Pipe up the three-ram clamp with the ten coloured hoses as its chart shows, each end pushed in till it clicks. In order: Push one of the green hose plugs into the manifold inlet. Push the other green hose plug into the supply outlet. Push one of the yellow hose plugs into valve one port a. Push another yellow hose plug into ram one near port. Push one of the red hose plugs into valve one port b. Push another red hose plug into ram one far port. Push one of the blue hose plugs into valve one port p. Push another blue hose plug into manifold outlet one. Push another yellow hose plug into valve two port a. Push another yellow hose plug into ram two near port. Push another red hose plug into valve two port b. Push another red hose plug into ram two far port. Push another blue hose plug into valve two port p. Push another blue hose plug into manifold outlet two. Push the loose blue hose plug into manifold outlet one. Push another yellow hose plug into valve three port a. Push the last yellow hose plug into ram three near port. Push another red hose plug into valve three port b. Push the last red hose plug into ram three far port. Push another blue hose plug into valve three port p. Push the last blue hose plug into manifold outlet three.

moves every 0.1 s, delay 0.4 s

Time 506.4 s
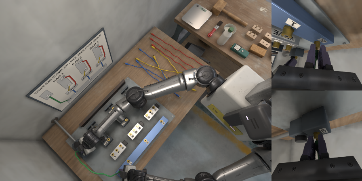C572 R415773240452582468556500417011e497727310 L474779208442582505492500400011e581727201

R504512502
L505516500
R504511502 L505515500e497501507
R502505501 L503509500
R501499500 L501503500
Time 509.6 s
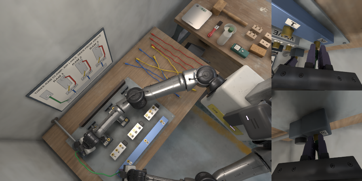C572 R415774240452582468556500417011e497728309 L474779208442582505491500400011e581726201

hold
L506512500
hold
L506511500
L503505500
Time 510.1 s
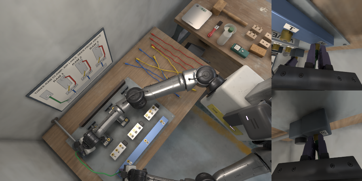C572 R415774240453582468556500417011e497728309 L474781208440580505491500400011e582728200

L500498500
L500497500
hold
L500497500
hold
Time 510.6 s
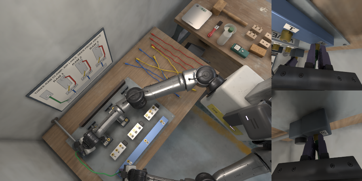C572 R415774240452582468556500417011e497728309 L474781208442581505491500400011e581728201

R500501500500500500510 L500497500500500500510
R500501500500500500507 L500497500500500500508
hold
hold
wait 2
R502499500 L501501500
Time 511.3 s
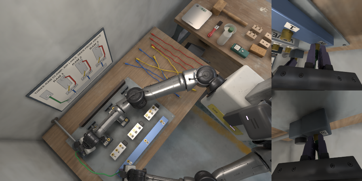C572 R415774240452582468556500417011e497728309 L474780208443582505492500400015e580727202

R508494504e495497518 L504498500
R516488510 L508495499
R526481515501500498500 L513492498
R536479517503500495500 L516491499e514490474
R543480515505500491500 L519487499
